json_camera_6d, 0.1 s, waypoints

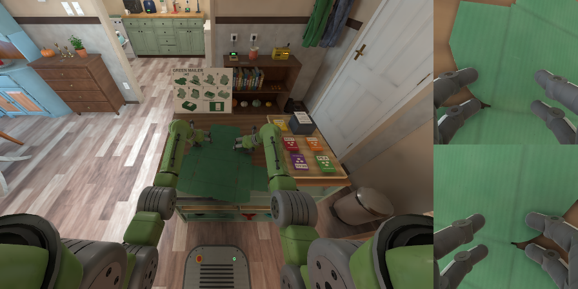R 135 17 834, -37 25 89, 92 25 31, 40, tips 18 -28 147, 18 28 147, -18 29 146, -18 -28 147. L -73 -21 861, 36 19 91, 92 -26 -31, 56, tips 18 36 147, 18 -36 147, -18 -35 147, -18 36 147. Base. Head 0 50. Camera 1584, 0 -64 -77
{"right": {"position": [0.135, 0.017, 0.834], "rotation": [0.149, -0.933, 0.327, 0.916, 0.255, 0.309], "gripper": 0.040, "thumb": [0.018, -0.028, 0.147], "index": [0.018, 0.028, 0.147], "middle": [-0.018, 0.029, 0.146], "ring": [-0.018, -0.028, 0.147]}, "left": {"position": [-0.073, -0.021, 0.861], "rotation": [-0.178, -0.947, 0.267, 0.915, -0.259, -0.309], "gripper": 0.056, "thumb": [0.018, 0.036, 0.147], "index": [0.018, -0.036, 0.147], "middle": [-0.018, -0.035, 0.147], "ring": [-0.018, 0.036, 0.147]}, "base": [0.000, 0.000, 0.000], "head": [0.001, 0.874]}

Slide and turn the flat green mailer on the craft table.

{"right": {"position": [0.115, 0.028, 0.830], "rotation": [0.144, -0.927, 0.346, 0.913, 0.259, 0.316], "gripper": 0.040, "thumb": [0.018, -0.028, 0.147], "index": [0.018, 0.028, 0.147], "middle": [-0.018, 0.033, 0.147], "ring": [-0.018, -0.028, 0.147]}, "left": {"position": [-0.096, 0.026, 0.828], "rotation": [-0.143, -0.929, 0.342, 0.916, -0.255, -0.310], "gripper": 0.056, "thumb": [0.018, 0.037, 0.147], "index": [0.018, -0.036, 0.147], "middle": [-0.018, -0.042, 0.147], "ring": [-0.018, 0.036, 0.147]}, "base": [0.000, 0.001, 0.001], "head": [0.003, 0.874]}
